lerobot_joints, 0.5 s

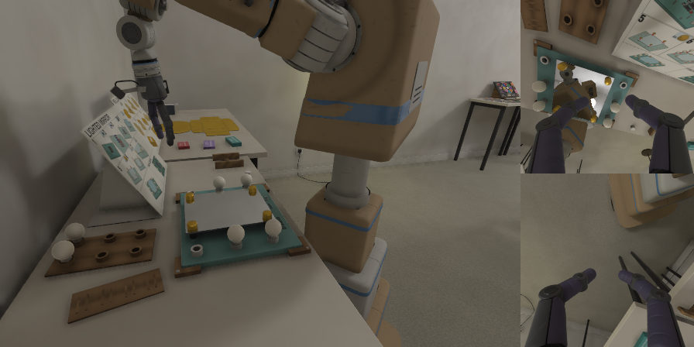R joints 124 70 -126 142 -79 3 87, 241 -380 172, 0 0 -100, 33 95 0, 31, tips 0 -24 146, 0 24 147. L joints 122 44 -121 100 -74 26 -54, 392 319 239, -4 -11 -99, 95 -31 0, 52, tips 0 34 146, 0 -34 147. Torso joints 548. Base. Camera -188 734 425, 52 -76 -39, -82 -57 1
{"right_j1.pos": 124.4, "right_j2.pos": 70.1, "right_j3.pos": -126.0, "right_j4.pos": 141.6, "right_j5.pos": -79.1, "right_j6.pos": 3.4, "right_j7.pos": 87.4, "right_grip.pos": 25, "right_thumb_x.pos": 0.0, "right_thumb_y.pos": -24.1, "right_thumb_z.pos": 146.0, "right_index_x.pos": 0.0, "right_index_y.pos": 23.7, "right_index_z.pos": 146.7, "left_j1.pos": 122.3, "left_j2.pos": 43.7, "left_j3.pos": -120.9, "left_j4.pos": 100.0, "left_j5.pos": -73.9, "left_j6.pos": 26.1, "left_j7.pos": -54.1, "left_grip.pos": 41, "left_thumb_x.pos": 0.0, "left_thumb_y.pos": 34.2, "left_thumb_z.pos": 145.7, "left_index_x.pos": 0.0, "left_index_y.pos": -34.1, "left_index_z.pos": 146.8, "t1.pos": 547.5, "forward.pos": 0.0, "left.pos": 0.0, "turn_left.pos": 0.0}

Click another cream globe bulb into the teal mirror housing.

{"right_j1.pos": 124.1, "right_j2.pos": 69.9, "right_j3.pos": -126.1, "right_j4.pos": 141.5, "right_j5.pos": -79.0, "right_j6.pos": 3.1, "right_j7.pos": 87.4, "right_grip.pos": 25, "right_thumb_x.pos": 0.0, "right_thumb_y.pos": -23.6, "right_thumb_z.pos": 146.1, "right_index_x.pos": 0.0, "right_index_y.pos": 24.1, "right_index_z.pos": 146.5, "left_j1.pos": 118.5, "left_j2.pos": 51.7, "left_j3.pos": -126.6, "left_j4.pos": 75.6, "left_j5.pos": -73.3, "left_j6.pos": 25.5, "left_j7.pos": -40.8, "left_grip.pos": 41, "left_thumb_x.pos": 0.0, "left_thumb_y.pos": 34.4, "left_thumb_z.pos": 145.8, "left_index_x.pos": 0.0, "left_index_y.pos": -34.1, "left_index_z.pos": 146.9, "t1.pos": 548.8, "forward.pos": 0.0, "left.pos": 0.0, "turn_left.pos": 0.0}
